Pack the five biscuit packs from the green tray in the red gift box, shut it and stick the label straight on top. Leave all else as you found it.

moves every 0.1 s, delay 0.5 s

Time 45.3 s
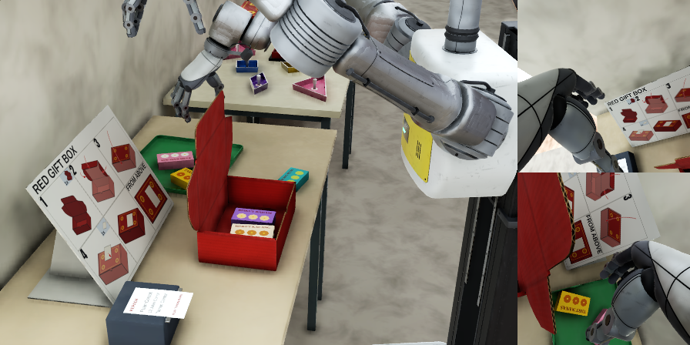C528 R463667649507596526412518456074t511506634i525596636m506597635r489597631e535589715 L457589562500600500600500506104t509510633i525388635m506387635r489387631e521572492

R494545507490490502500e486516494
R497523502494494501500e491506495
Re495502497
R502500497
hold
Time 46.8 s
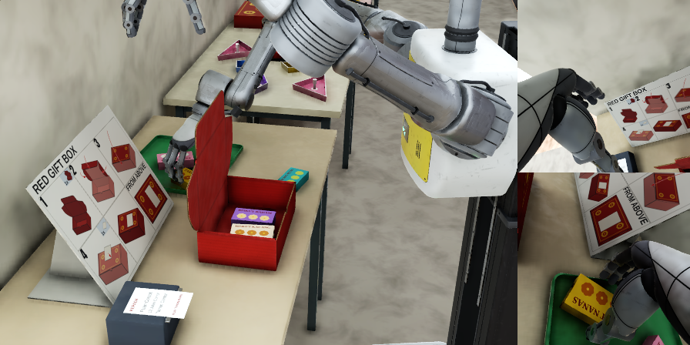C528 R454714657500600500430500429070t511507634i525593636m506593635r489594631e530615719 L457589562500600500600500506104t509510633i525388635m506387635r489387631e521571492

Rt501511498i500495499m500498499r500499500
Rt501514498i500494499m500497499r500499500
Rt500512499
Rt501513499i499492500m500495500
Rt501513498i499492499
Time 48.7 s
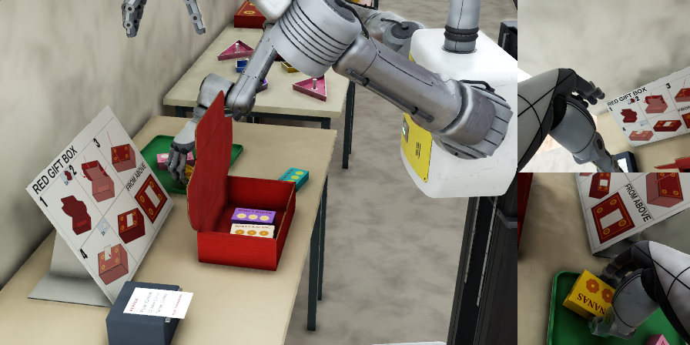C528 R455715657500600500430500429049t513517634i525582635m506582635r489583631e530614719 L457589562500600500600500506104t509510633i525388635m506387635r489387631e521572492

R504444488506501497500t500513499e504470490
R506444486505501497500t500513498e504472490
R509445485505500498500t500513498e505474490
R512445484505500498500t500513498e506476490
R516447482504499498500t500513498e506477490
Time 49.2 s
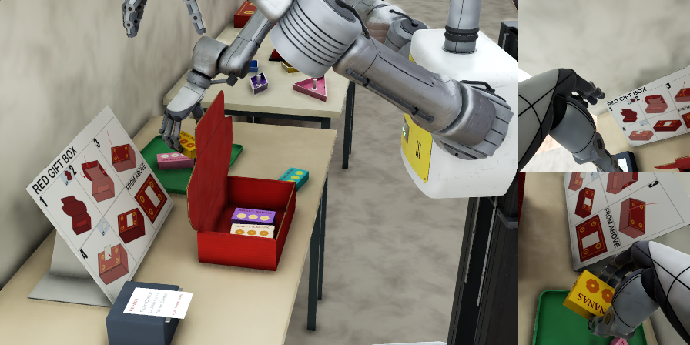C528 R453688655503600509427509432049t513517634i525582635m506582635r489583631e532596716 L457589562500600500600500506104t509510633i525388635m506387635r489387631e521572492

R519449480503499497500t500513498e505478490
R523452477503498497500t500513498e505478490
R526455474502497498500t500513498e506479489
R531461471501497498500t500513498
R535467469501496498500t500513498
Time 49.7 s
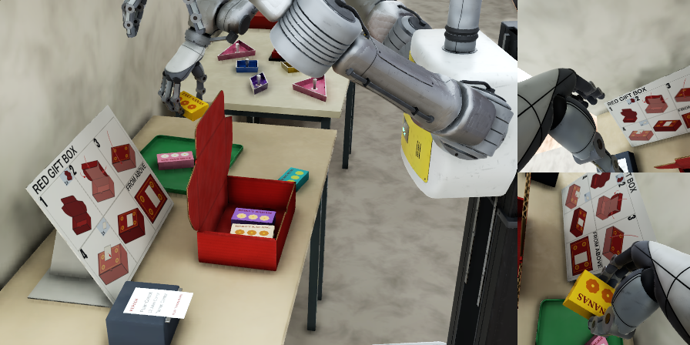C528 R456659649507598518427518434049t513517634i525582635m506582635r489583631e536582712 L457589562500600500600500506104t509510633i525388635m506387635r489387631e521572492

R539476465500495498500t500513498
R541487462500495498500t500513498
R541501461499495499500t500513498e498487488
R539513461498494499500t500513498e495489487
R534525462497493499500t500513499e488494486
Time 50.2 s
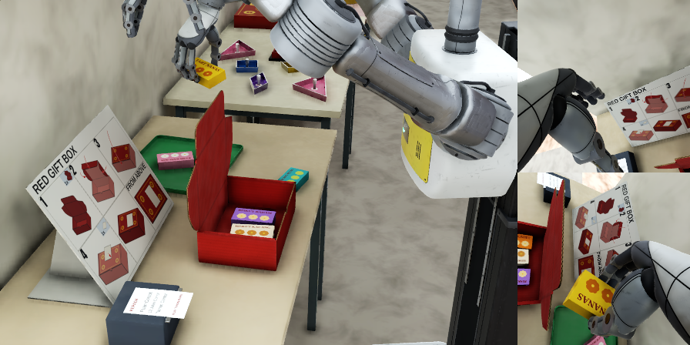C528 R469635637510597522430523432049t513517634i525582635m506582635r489583631e541571708 L457589562500600500600500506104t509510633i525388635m506387635r489387631e521572492

R529534464497492499500t500513499e482500485
R522542467496492499500t500513498e476506484
R516547470495491499500t500513498e471512484
R509550473495491500500t500513498e467519485
R505552475494490501500t500513498e464527487
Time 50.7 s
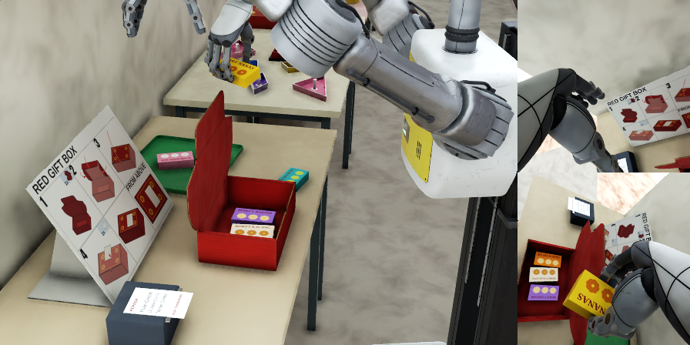C528 R489630618509597522437523426049t513517634i525582635m506582635r489583631e542564703 L457589562500600500600500506104t509510633i525388635m506387635r489387631e521572492

R502553477493489501500t500513498e464535489
R499554479493489501500t500513498e464543492
R495554480493488501500t500513498
R492554481492488501500t500513498
R491555482492487502500t500513498
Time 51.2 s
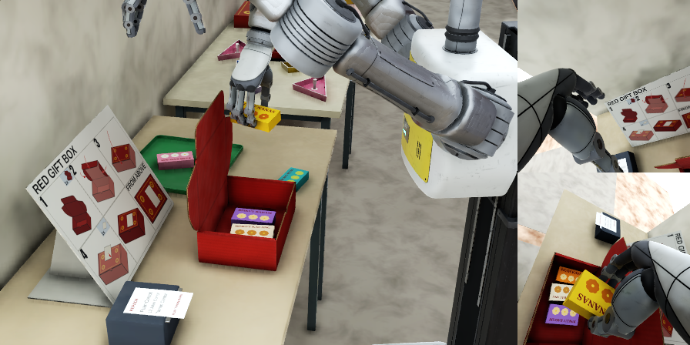C528 R498651602507598518449519416049t513517634i525582635m506582635r489583631e529568695 L457589562500600500600500506104t509510633i525388635m506387635r489387631e521572492

R490554483492487502500t500513498
R493537488494491501500t500513498
R498516495t500513498
Rt500513498
R503501499499500501500t500513499
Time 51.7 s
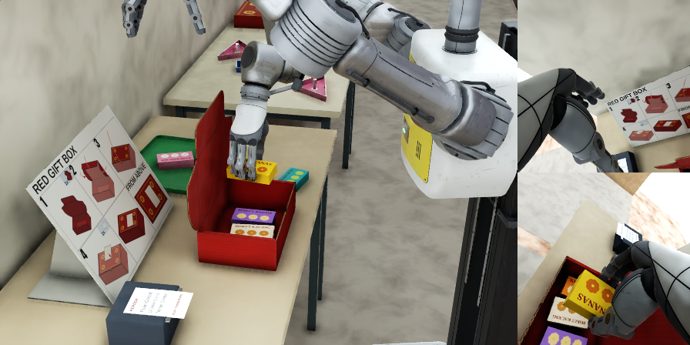C528 R496679590503600508468509406049t513517634i525582635m506582635r489583631e511590690 L457589562500600500600500506104t509510633i525388635m506387635r489387631e521572492

Rt500513499
Rt500513498
R500501500t500513498
Rt500513498
R501504500t500513498
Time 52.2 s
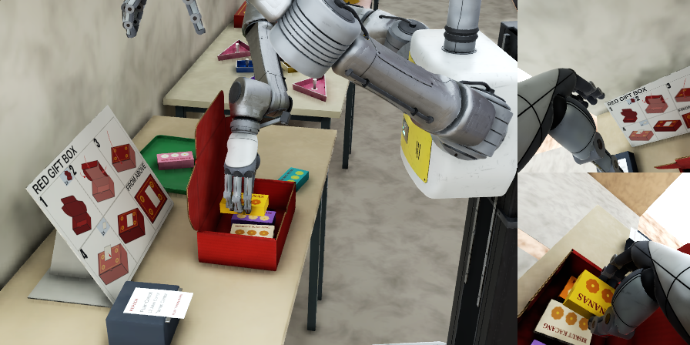C528 R492694585501600501480501402049t513517634i525582635m506582635r489583631e505606689 L457589562500600500600500506104t509510633i525388635m506387635r489387631e521572492

R501512501t500513498
R500522502t500513498
R500531501t500513498
R500532500t500513498
R501526500t500513498
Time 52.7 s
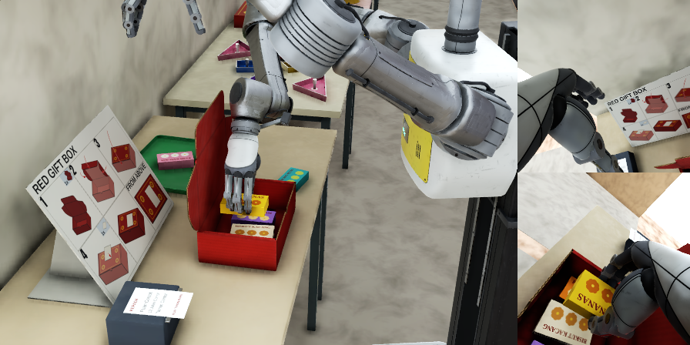C528 R492694585500600500480500402049t513517634i525582635m506582635r489583631e505607690 L457589562500600500600500506104t509510633i525388635m506387635r489387631e521572492

R502518500t500508499i499496499m500497499r500499500e498513497
R502511500t500501500i500499500m500499500r500499500
R501507500t500499500i500501500m500501500r500501500
R501505500
R501503499i500501500m500501500r500502500
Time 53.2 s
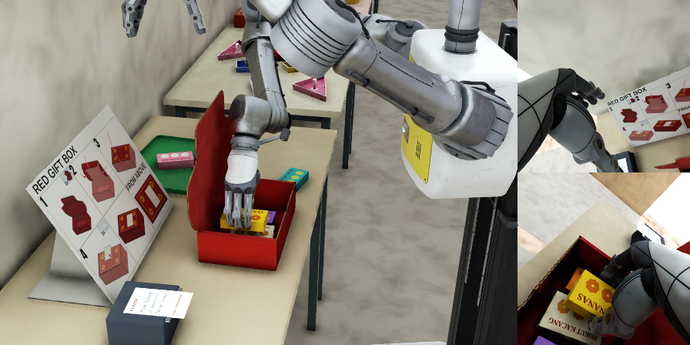C528 R492704586501600500480500402049t513517634i525582635m506582635r489583631e503618690 L457589562500600500600500506104t509510633i525388635m506387635r489387631e521572492

Rt500499500i500501500m500501500r500502500
R501501500t499497500i500504500m500504500r500504500
Rt499496500i500506500m500506500r500505500
Rt500497500
Rt500499500m500502500
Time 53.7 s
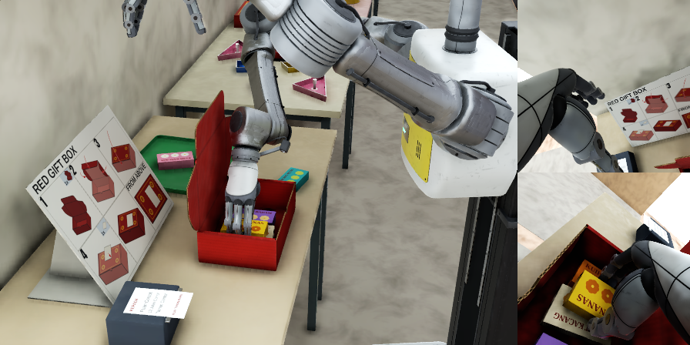C528 R492712586500600500480500402053t513514634i525583635m506584635r489584631e503624690 L457589562500600500600500506104t509510633i525388635m506387635r489387631e521571492

Rt500501500
hold
R501501501
hold
hold
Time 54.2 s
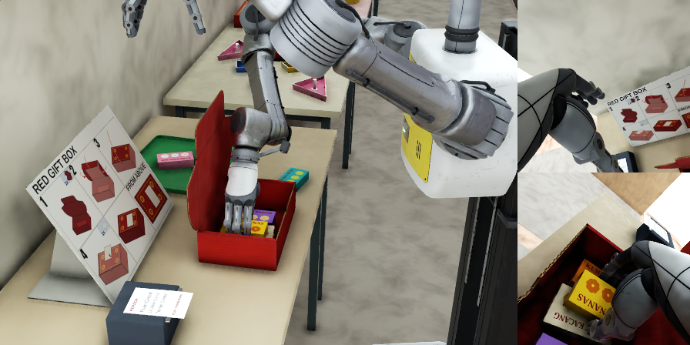C528 R492712586500600500480500402061t512511634i525588635m507589635r489589631e503624690 L457589562500600500600500506104t509510633i525388635m506387635r489387631e521571492

hold
R501488498
R502474498t500499500i500502500m500502500r500502500
R503461502503499501500t499495500i500505500m500505500r500506500
R505456507506497502500t499494500i500506500m500506500r500507500
R507454517508496502500e514428494
R510457526509496503500e523426498
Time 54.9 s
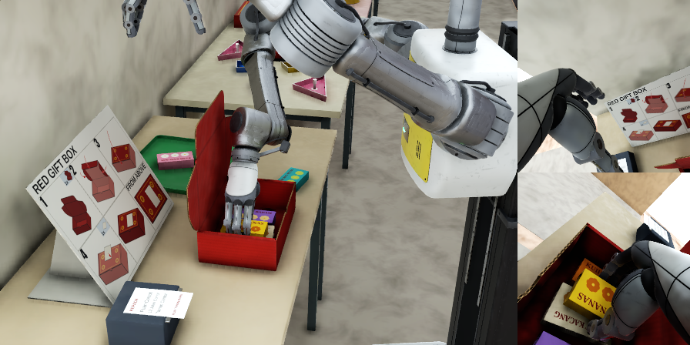C528 R492712586501600500480500402061t512512634i525590635m507590635r489590631e503624690 L457589562500600500600500506104t509510633i525388635m506387635r489387631e521571492

R510460534510496503500m500501500e531429503
R509463538510495503500
R506466541509495502500
R504468543508495502500
R503470544507495502500
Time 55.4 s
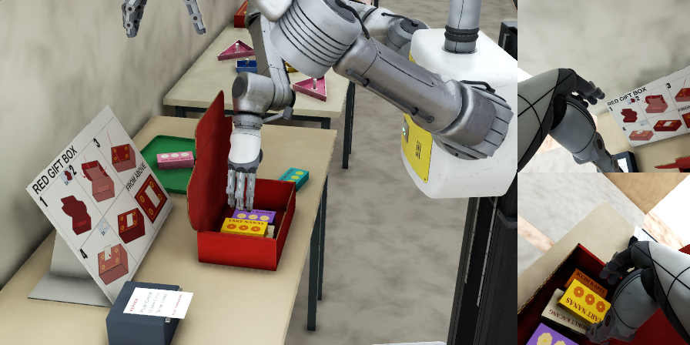C528 R493692590498600506483506402072t511506634i525595635m507595635r489597631e506601689 L457589562500600500600500506104t509510633i525388635m506387635r489387631e521571492

R502473546507496502500
R499475548506496502500
R497478549505495501500
R494482550505495501500e533508529
R491486550504496502500e530511526
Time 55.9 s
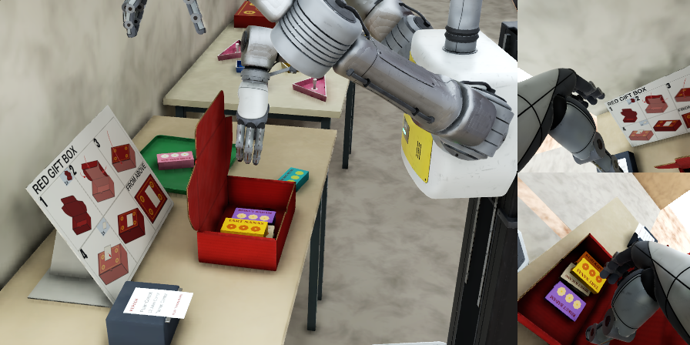C528 R496671613490597521492520402074t511505634i525596635m507596635r489597631e526572695 L457589562500600500600500506104t509510633i525388635m506387635r489387631e521572492

R486490551503496502500e526515523
R483496551502496501500e521517520
R479503550501496501500e513516514
R475510548500496502500e505513509
R472517544500496502500
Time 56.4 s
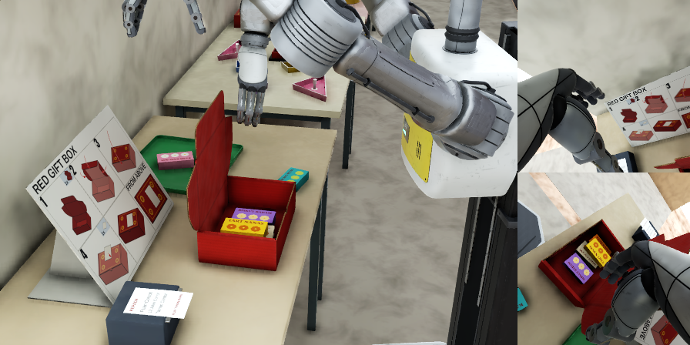C528 R494659639484595527499527404074t511505634i525596635m507596635r489597631e547572713 L457589562500600500600500506104t509510633i525388635m506387635r489387631e521572492

R470523539499496502500
R468529532498496502500
R467534528496496502500
R467537524496496502500
R468538520495497502500e468514490
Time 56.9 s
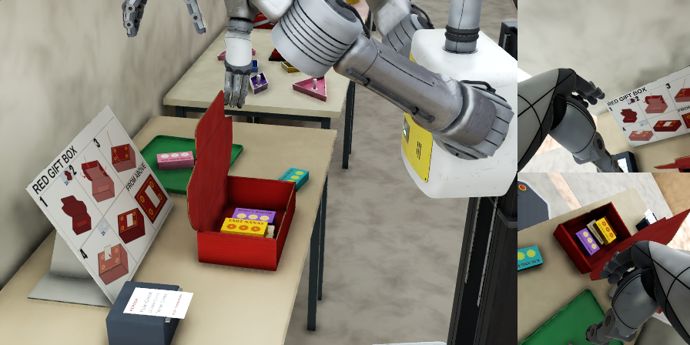C528 R483659665479594526506527404074t511505634i525596635m507596635r489597631e558581723 L457589562500600500600500506104t509510633i525388635m506387635r489387631e521572492

R468540516494497502500e465519489
R468541514493497503500e465526490
R469543512492497503500
R469543511491497503500e469546493
R469543510491497503500e472558495
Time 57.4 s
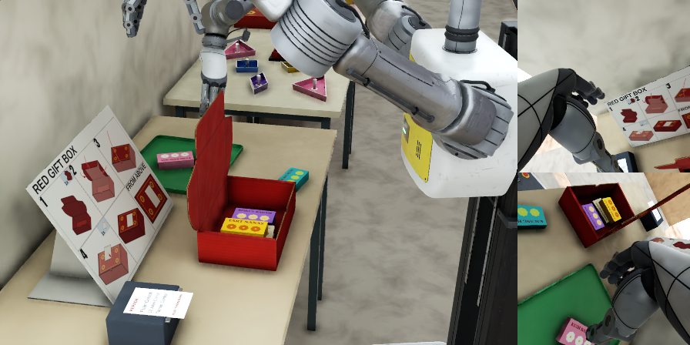C528 R465676680476595517512521403074t511505634i525596635m507596635r489597631e548587722 L457589562500600500600500506104t509510633i525388635m506387635r489387631e521572492

R471541509491497503500e476560493
R483526505494499502500e484540494
R495510501
hold
hold
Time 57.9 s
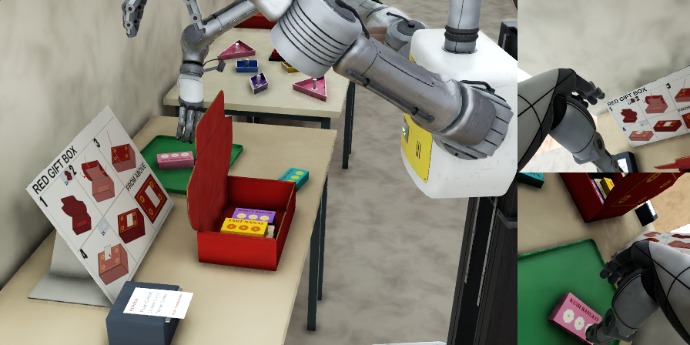C528 R448698687472596501517506402074t511505634i525596635m507596635r489597631e531603718 L457589562500600500600500506104t509510633i525388635m506387635r489387631e521572492

hold
hold
hold
R501500498
R501500498
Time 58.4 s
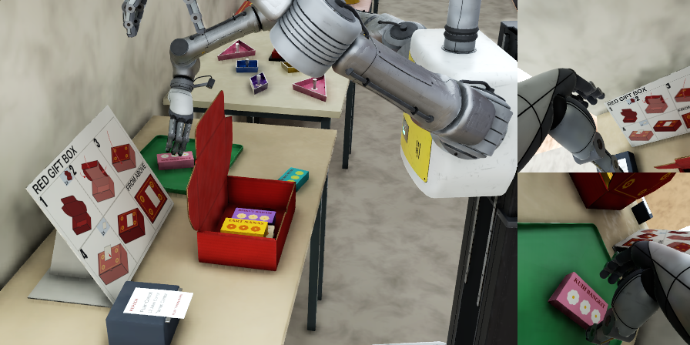C528 R441707689470595494519499402074t511505634i525596635m507596635r489597631e525619717 L457589562500600500600500506104t509510633i525388635m506387635r489387631e521572492

hold
hold
hold
R502512500e498512499
R503523500t500502500i500498500m500498500r500498500e498524501
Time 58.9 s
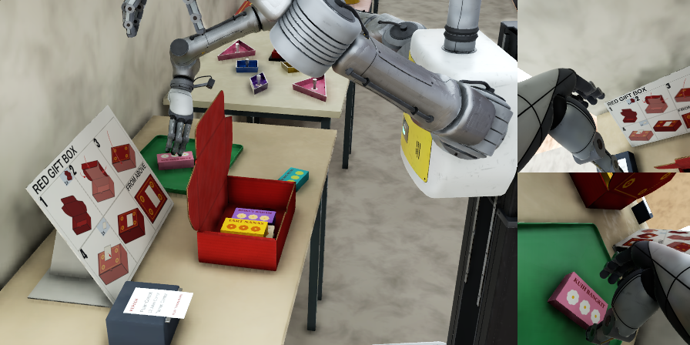C528 R441707688470595494519500402074t511505634i525596635m507596635r489597631e525619717 L457589562500600500600500506104t509510633i525388635m506387635r489387631e521572492

R503525500t501505500i500494500m500495500r500495500
R502518500t501508500i500491500m500492500r500491500
R501512499t502510500i500490500m500490500r500490500
R501508499t502510500i500495500m500494500r500494500
R501505499t501503500i500495500m500495500r500495500
R502503499t500499500i500499500m500499500r500495500
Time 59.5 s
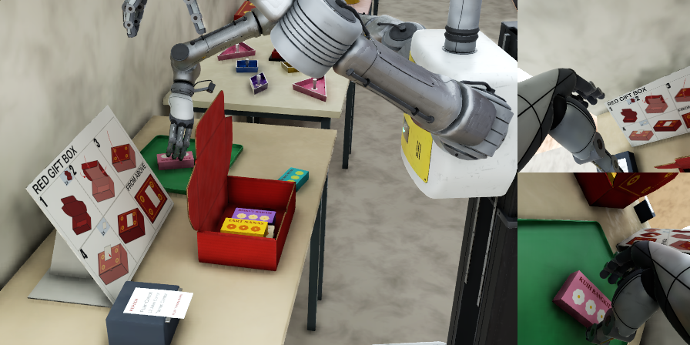C528 R441712688470595494519500402073t511506634i525596635m507596635r489597631e525624717 L457589562500600500600500506104t509510633i525388635m506387635r489387631e521572492

Rt500504500i500497500m500498500r500495500
R501502500t500511499i499495499m500498499r500499500
Rt501513498i499494499m500497499r500498500
Rt500511498
R501499499t500512498i500492499m500495499
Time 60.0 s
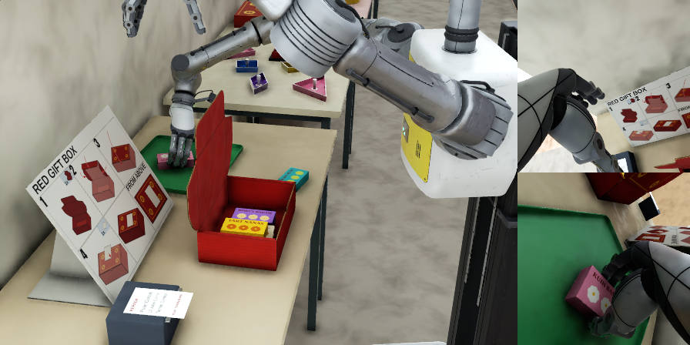C528 R441718689470595494519500402052t513516634i525585635m507585635r489585631e525629716 L457589562500600500600500506104t509510633i525388635m506387635r489387631e521572492

R502489499t500512499
R504479498500501500500t500512499r500497499
R510473496500504501500t500512499
R518473492499507501500t500513499
R531476488498511502500t500513499m500497500r500498500e532470520
R542479484497514502500t500513498e539466521
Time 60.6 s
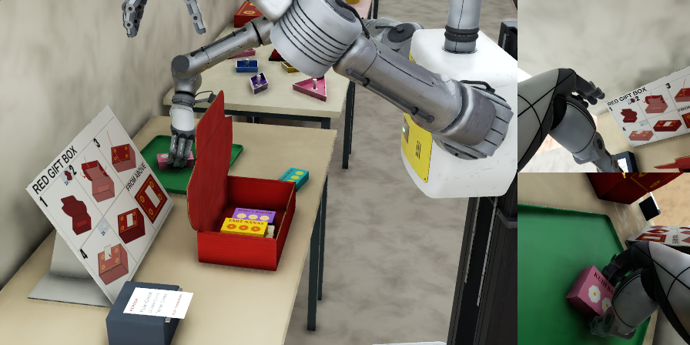C528 R442719689470595494519500402050t513517634i525583635m507584635r489583631e525629716 L457589562500600500600500506104t509510633i525388635m506387635r489387631e521572492

R549482481497514502500t500513498
R551485480497512501500t500513498
R551487480498511501500t500513498
R549488480498510501500t500513498
R546489479498509500500t500513498
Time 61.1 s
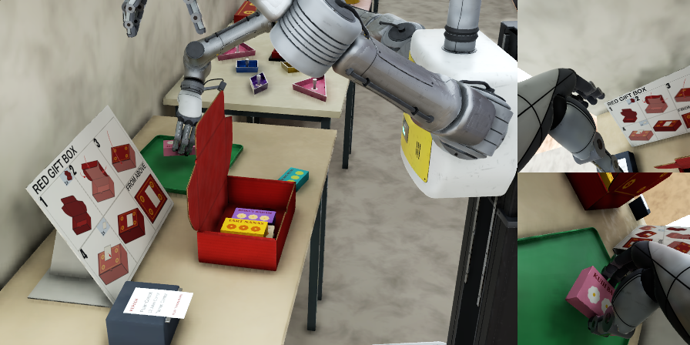C528 R449707686468595496509499400049t513517634i525582635m507583635r489583631e535618724 L457589562500600500600500506104t509510633i525388635m506387635r489387631e521572492

R543490479498507500500t500513498
R540491477499506500500t500513498
R538492475499505500500t500513498
R534492475499504500500t500513498
R523495479499503500500t500513498e509499501
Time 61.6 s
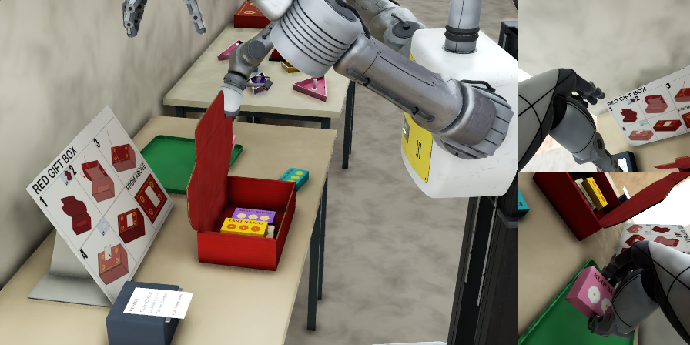C528 R474698676465593501486495401049t513517634i525582635m507583635r489583631e559604732 L457589562500600500600500506104t509510633i525388635m506387635r489387631e521572492

R513498484t500513498e498496498
R508499486t500513498e493495497
R508500487500501500500t500513498e493496498
R509500487t499513498e493497498
R509500487t499513498e493498498
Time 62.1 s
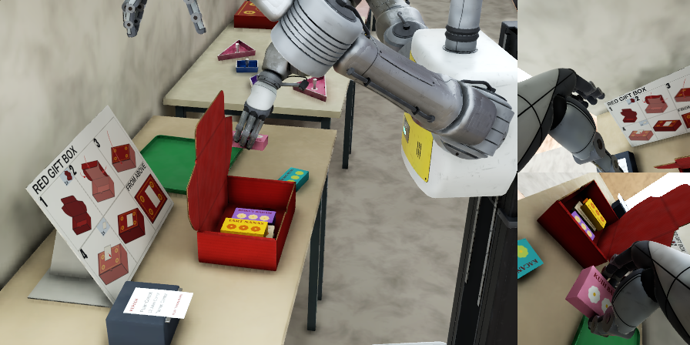C528 R495693665465594503475494403049t513517634i525582635m507583635r489583631e575602735 L457589562500600500600500506104t509510633i525388635m506387635r489387631e521572492

R508500486t499513498e490497497
R507501474500501500500t499513498e474494494
R505501458500501499500t499513498e451490486
R502503448501500498500t499513498e432486475
R498504445501498498500t499513498e425484465
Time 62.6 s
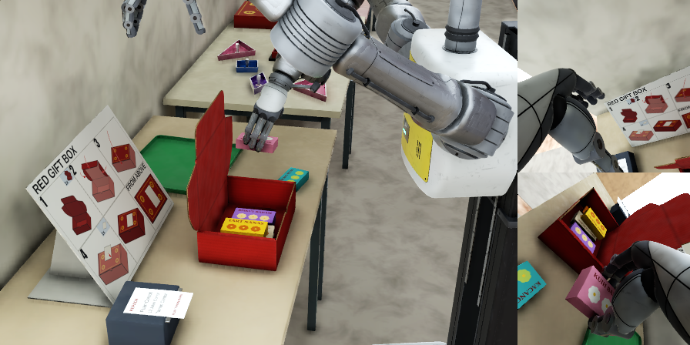C528 R500692658465594504472494404049t513517634i525582635m507583635r489583631e574600735 L457589562500600500600500506104t509510633i525388635m506387635r489387631e521572492

R495505445501497498500t499513498e427489458
R494505445501496498500t499513498e432492453
R493506446502495498500t499513498e439495449
R493507447502495498500t499513498e446495446
R495505462501496499500t499513498
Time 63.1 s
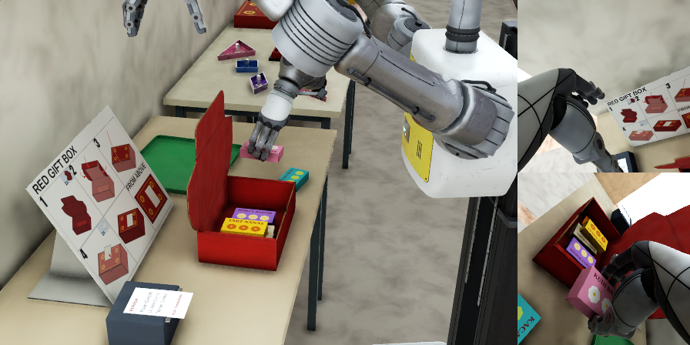C528 R502692642466594505471495404049t513517634i525582635m507583635r489583631e555597729 L457589562500600500600500506104t509510633i525388635m506387635r489387631e521572492

R498502483t499513498
R500500497t499513498
Rt499513498
Rt499513498
Rt499513498
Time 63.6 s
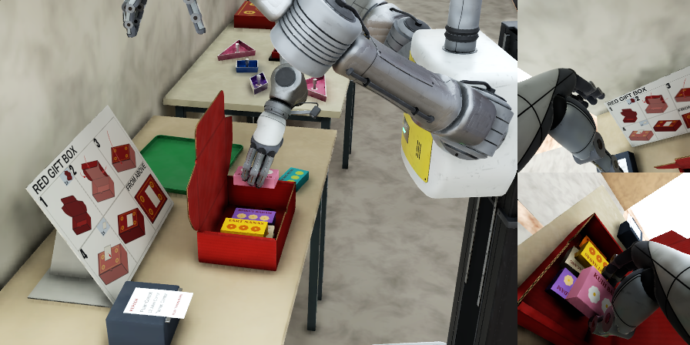C528 R499695614470595507478500402049t513517634i525582635m507583635r489583631e519592703 L457589562500600500600500506104t509510633i525388635m506387635r489387631e521572492

R500504500t499513498m500496499
R500512500t499513498
R500521500t499513498
R500529500t499513498
R500532500t499513498
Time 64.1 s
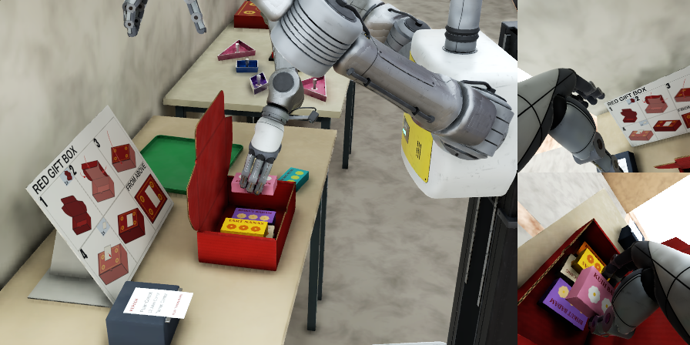C528 R498695610470595506480500402049t513517634i525582635m507583635r489583631e516593699 L457589562500600500600500506104t509510633i525388635m506387635r489387631e521572492

R502527500t499513498
R502519500t499508499i500496500m500498500r500498500e494513496
R501512500t500502500i500499500m500499500r500499500e496506496
R501507499t500499500i500501500m500501500r500501500e498504498
R501504499e500504500
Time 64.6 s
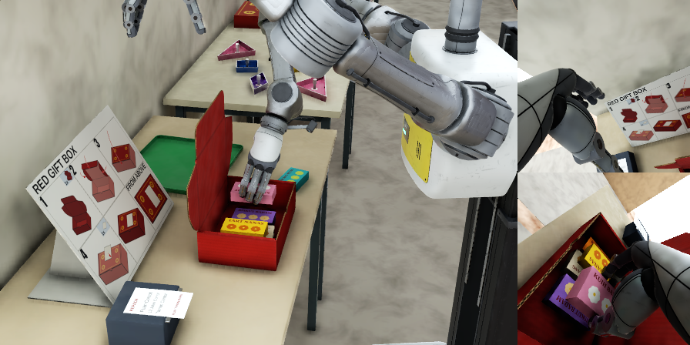C528 R497703610470595506480500402049t513517634i525582635m507583635r489583631e513601699 L457589562500600500600500506104t509510633i525388635m506387635r489387631e521572492

R501503500i500501500m500501500r500501500
Rt500499500i500501500m500501500r500502500
Rt500497500i500504500m500504500r500504500
Rt499496500i500506500m500506500r500505500
R501501499t500498500i500504500m500504500r500504500
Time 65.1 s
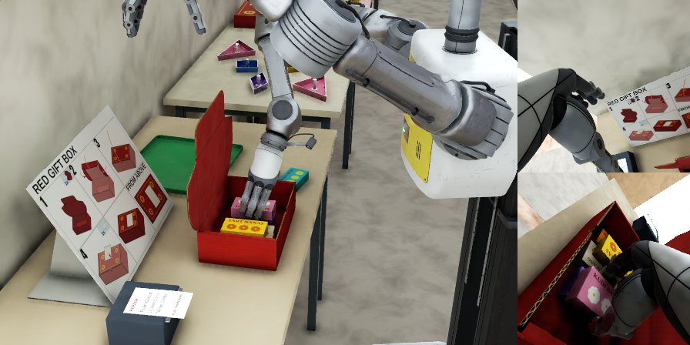C528 R497713610470595506480500402052t513515634i525583635m507583635r489583631e510609698 L457589562500600500600500506104t509510633i525388635m506387635r489387631e521572492

R501498499
R501489499
R501478499
R502468499
R502461499e512456497
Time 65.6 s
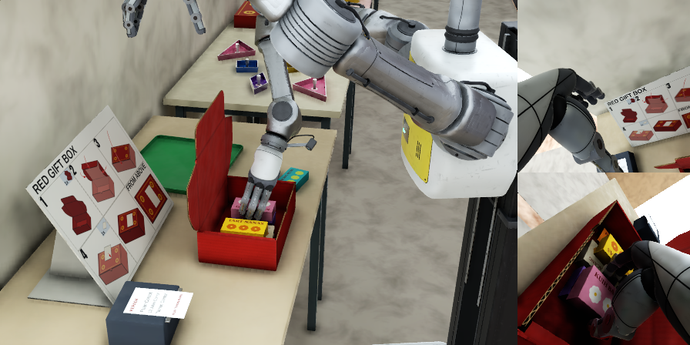C528 R497713610470595506480500402059t512512634i525588635m507588635r489588631e510610699 L457589562500600500600500506104t509510633i525388635m506387635r489387631e521572492

R501457499e516451497
R501461499e518457498
R501478499e511475498
R500493500e504490499
Re501497499
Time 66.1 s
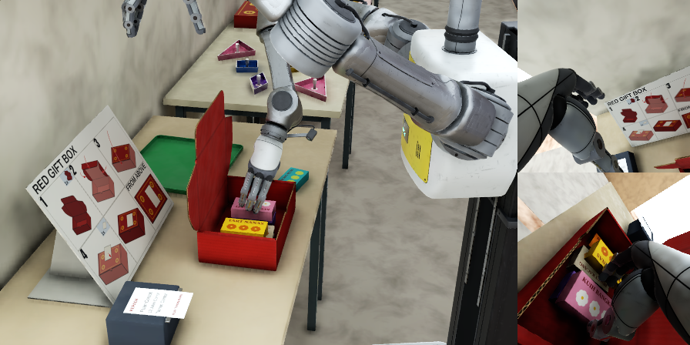C528 R497705610470595506480500402061t512512634i525589635m507590635r489590631e513603699 L457589562500600500600500506104t509510633i525388635m506387635r489387631e521572492

hold
B498500499
R502501499 B490501492
B477502480
B462504468
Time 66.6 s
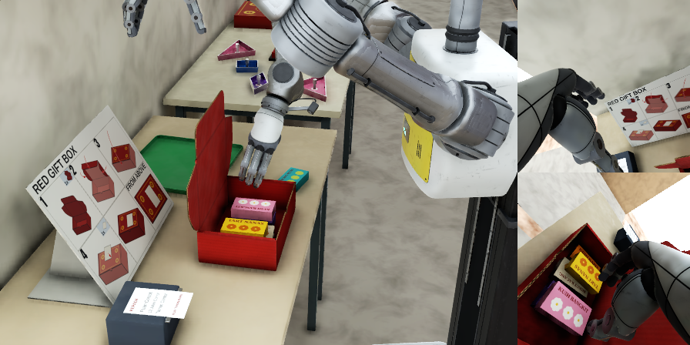C528 R498689609470595506480500402061t512512634i525589635m507590635r489590631e519587699 L457589562500600500600500506104t509510633i525388635m506387635r489387631e521571492

R506498501 B450506459
B443507453
B440508451
B441508451
B447507455
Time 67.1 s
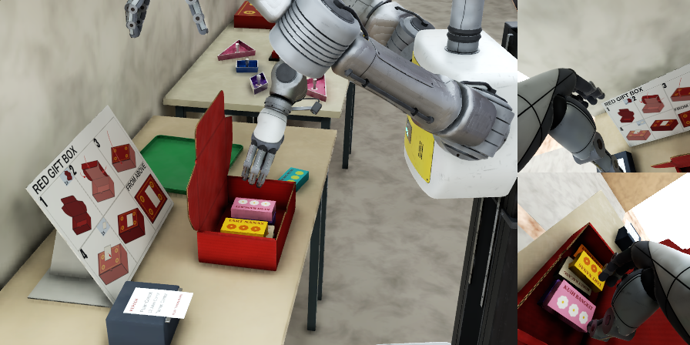C528 R501690612471595507478500403061t512512634i525589635m507590635r489590631e526587701 L459590566501600500600499503104t509510633i525388635m506387635r489387631e523572494

B455505462
B467503473
B482502485
hold
hold
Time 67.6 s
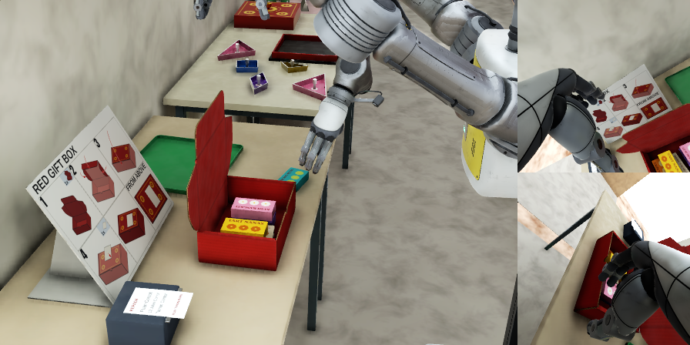C528 R538689627471595511462500408061t512512634i525589635m507590635r489590631e576587711 L490588589500600500599500486104t509510633i525388635m506387635r489387631e538572508

hold
hold
hold
hold
hold
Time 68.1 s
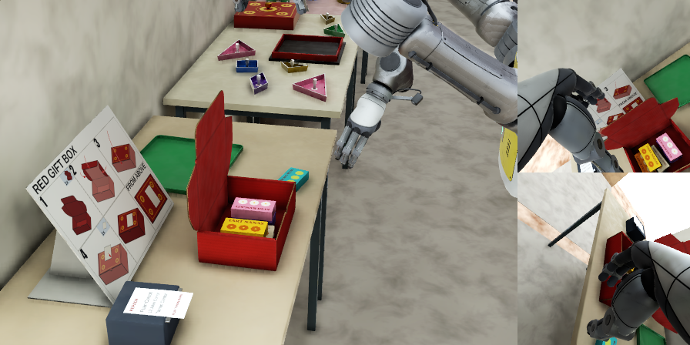C528 R557689633472595514454500411061t512512634i525589635m507590635r489590631e601587713 L505588598500600500598500478104t509510633i525388635m506387635r489387631e546572514

hold
hold
hold
R494498503498503500500t500503500i500498500m500498500r500498500 L503503501512493495500
R485497507496506500500t501506500i500495500m500495500r500495500 L502507504524486489500
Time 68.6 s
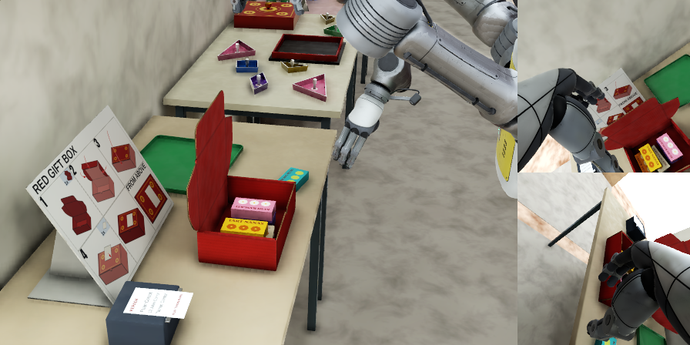C528 R556689633473595514454500411061t512512634i525589635m507590635r489590631e601587713 L505589598500600500598500478104t509510633i525388635m506387635r489387631e546571513

R480497509495507501500i500495500 L500510503529482486500
R480497509495507501500t501505500i500495500m500495500r500495500 L499512503530482484500
R480496510495507500500t500502500i499499500m500499500 L501511502529481482500
R481496509495507500500t500507500i499496500m500498500 L503511502528481481500
R482496509495507501500t500501500i500499500 L503511501527482479500
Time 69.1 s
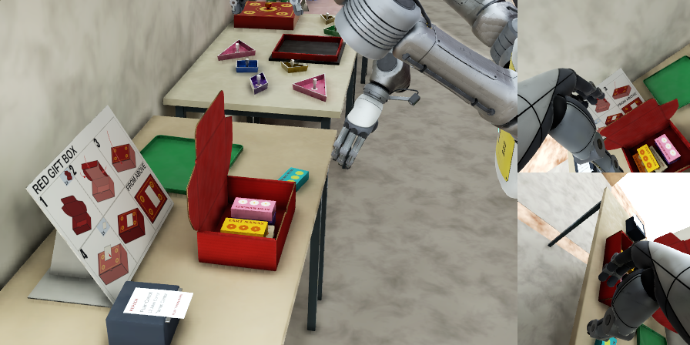C528 R555689633473595513453499412060t512512634i525589635m507589635r489590631e602587713 L505589599503600506598498482104t509510633i525388635m506387635r489387631e546573512

R482496509496507501500t500503500i500498500m500498500 L502512502526482478500
R481497510496507501500t500498500i500501500m500499500 L502512502525482476500
R481497510495507501500 L503512502524482475500
R481496510495507501500 L504512501524482474500
R481496509495507500500 L505512502523483473500
